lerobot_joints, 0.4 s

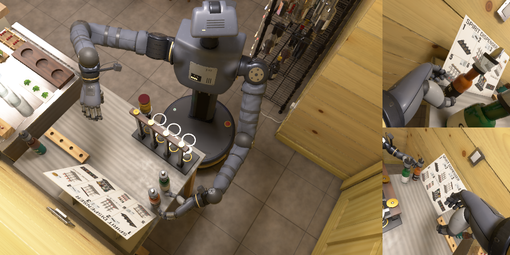R joints 127 80 -91 117 97 -85 24, 440 -340 343, 0 0 -100, 97 25 0, 58, tips 15 10 124, 21 83 125, 4 83 125, -12 83 122, -28 86 109. L joints 40 9 -23 64 81 -49 15, 673 -9 78, -12 -93 -34, -99 13 0, 58, tips 15 -11 124, 21 -83 125, 4 -83 125, -12 -84 121, -28 -86 109. Torso joints 619. Base. Camera 920 121 1463, -41 -8 -91, -27 96 4
{"right_j1.pos": 127.0, "right_j2.pos": 80.4, "right_j3.pos": -91.0, "right_j4.pos": 116.5, "right_j5.pos": 97.1, "right_j6.pos": -84.6, "right_j7.pos": 23.9, "right_grip.pos": 61, "right_thumb_x.pos": 15.1, "right_thumb_y.pos": 10.1, "right_thumb_z.pos": 124.3, "right_index_x.pos": 20.9, "right_index_y.pos": 83.5, "right_index_z.pos": 125.4, "right_middle_x.pos": 4.0, "right_middle_y.pos": 83.2, "right_middle_z.pos": 125.5, "right_ring_x.pos": -12.3, "right_ring_y.pos": 83.4, "right_ring_z.pos": 121.6, "right_little_x.pos": -27.6, "right_little_y.pos": 85.5, "right_little_z.pos": 109.5, "left_j1.pos": 40.1, "left_j2.pos": 9.1, "left_j3.pos": -22.8, "left_j4.pos": 63.8, "left_j5.pos": 80.9, "left_j6.pos": -49.1, "left_j7.pos": 15.3, "left_grip.pos": 60, "left_thumb_x.pos": 15.0, "left_thumb_y.pos": -10.6, "left_thumb_z.pos": 124.2, "left_index_x.pos": 20.6, "left_index_y.pos": -83.2, "left_index_z.pos": 125.1, "left_middle_x.pos": 4.0, "left_middle_y.pos": -83.5, "left_middle_z.pos": 125.1, "left_ring_x.pos": -12.3, "left_ring_y.pos": -83.9, "left_ring_z.pos": 121.4, "left_little_x.pos": -27.7, "left_little_y.pos": -85.9, "left_little_z.pos": 109.0, "t1.pos": 619.1, "forward.pos": 0.0, "left.pos": 0.0, "turn_left.pos": 0.0}

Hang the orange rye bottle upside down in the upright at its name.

{"right_j1.pos": 127.0, "right_j2.pos": 80.4, "right_j3.pos": -91.1, "right_j4.pos": 116.6, "right_j5.pos": 97.1, "right_j6.pos": -84.5, "right_j7.pos": 23.9, "right_grip.pos": 60, "right_thumb_x.pos": 15.1, "right_thumb_y.pos": 9.5, "right_thumb_z.pos": 124.3, "right_index_x.pos": 20.9, "right_index_y.pos": 83.3, "right_index_z.pos": 125.4, "right_middle_x.pos": 4.0, "right_middle_y.pos": 83.0, "right_middle_z.pos": 125.5, "right_ring_x.pos": -12.3, "right_ring_y.pos": 83.0, "right_ring_z.pos": 121.6, "right_little_x.pos": -27.6, "right_little_y.pos": 85.5, "right_little_z.pos": 109.5, "left_j1.pos": 39.5, "left_j2.pos": 5.5, "left_j3.pos": -24.4, "left_j4.pos": 62.1, "left_j5.pos": 78.7, "left_j6.pos": -45.8, "left_j7.pos": 15.1, "left_grip.pos": 60, "left_thumb_x.pos": 15.3, "left_thumb_y.pos": -10.6, "left_thumb_z.pos": 124.2, "left_index_x.pos": 20.6, "left_index_y.pos": -83.4, "left_index_z.pos": 125.1, "left_middle_x.pos": 3.8, "left_middle_y.pos": -82.9, "left_middle_z.pos": 125.1, "left_ring_x.pos": -12.3, "left_ring_y.pos": -83.7, "left_ring_z.pos": 121.4, "left_little_x.pos": -27.6, "left_little_y.pos": -86.3, "left_little_z.pos": 108.8, "t1.pos": 619.1, "forward.pos": 0.1, "left.pos": 0.0, "turn_left.pos": 0.0}
